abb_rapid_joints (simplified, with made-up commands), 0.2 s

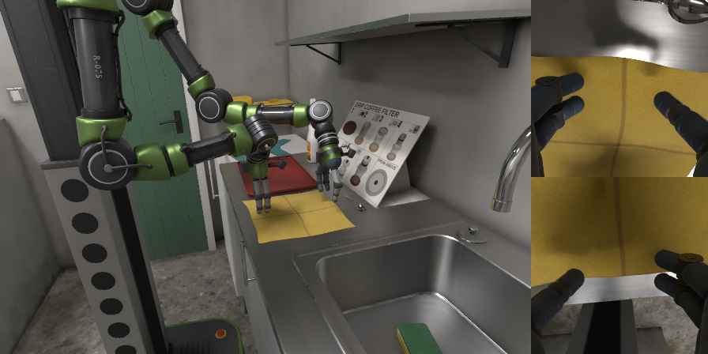R joints -17 -16 112 39 -86 104, 345 -73 53, 0 0 -100, 6 -100 0, 62, tips 0 -40 145, 12 39 146, -12 39 146. L joints -23 22 68 37 -73 111, 565 -57 52, 0 1 -100, 7 -100 -1, 62, tips 0 40 146, 12 -39 147, -12 -39 147. Torso joints 816. Base. Camera 258 -893 453, 12 92 -36, 99 -16 -6
T_ROB_R: MoveAbsJ [-17.2,-15.7,112.1,38.7,-86.3,104.4], v10, fine, tool0;
T_ROB_R: g_MoveTo 61.9;
T_ROB_R: Set_thumb [0.0,-40.4,145.0];
T_ROB_R: Set_index [11.5,38.6,146.4];
T_ROB_R: Set_middle [-11.5,38.6,146.4];
T_ROB_L: MoveAbsJ [-23.0,22.1,67.8,36.8,-72.9,111.4], v10, fine, tool0;
T_ROB_L: g_MoveTo 61.7;
T_ROB_L: Set_thumb [0.0,39.8,145.6];
T_ROB_L: Set_index [11.5,-38.9,146.5];
T_ROB_L: Set_middle [-11.5,-39.1,146.8];
Set_torso [815.9];
Set_base [0.0,0.0,0.0];

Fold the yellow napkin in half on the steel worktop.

T_ROB_R: MoveAbsJ [-17.8,-15.5,112.0,38.4,-86.1,105.0], v40, fine, tool0;
T_ROB_R: g_MoveTo 62.4;
T_ROB_R: Set_thumb [0.0,-40.6,145.0];
T_ROB_R: Set_index [11.5,39.0,146.4];
T_ROB_R: Set_middle [-11.5,39.0,146.4];
T_ROB_L: MoveAbsJ [-22.6,22.0,68.0,37.1,-73.1,111.1], v50, fine, tool0;
T_ROB_L: Set_thumb [0.0,39.5,145.5];
T_ROB_L: Set_index [11.5,-39.3,146.5];
T_ROB_L: Set_middle [-11.5,-39.3,146.8];
Set_base [0.7,-7.0,-0.3];
